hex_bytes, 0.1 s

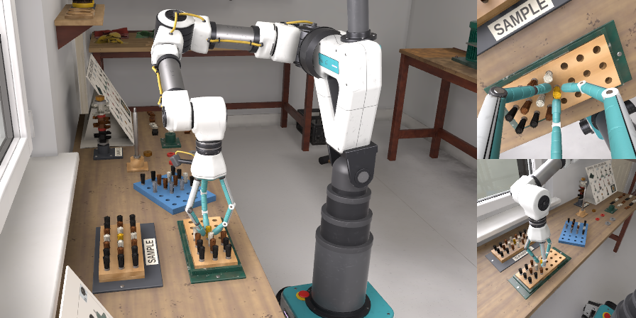R -58 646 1167, 0 100 0, 71 0 71, 20, tips 0 -17 199, 14 8 199, -14 8 199. Base. Camera 700, 1 37 93, 100 -2 0

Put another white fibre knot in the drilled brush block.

80080079A800800800E0E800800800800800800800800800800800800
